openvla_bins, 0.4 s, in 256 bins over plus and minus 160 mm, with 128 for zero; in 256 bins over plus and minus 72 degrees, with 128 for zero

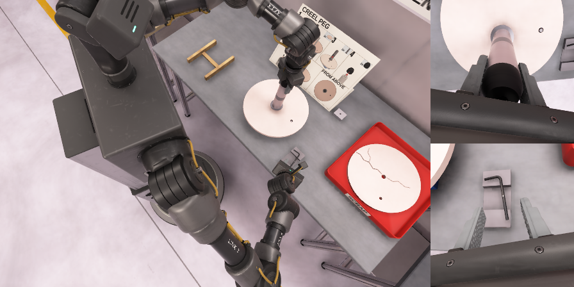R 328 95 1022, 46 -27 85, 77 59 -24, 50. L 282 -232 978, 3 34 94, 34 88 -33, 41. Base. Camera 1086, -3 -34 -94

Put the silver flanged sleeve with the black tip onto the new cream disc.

128 128 128 128 128 128 117 128 131 138 128 128 128 72 128 128 128
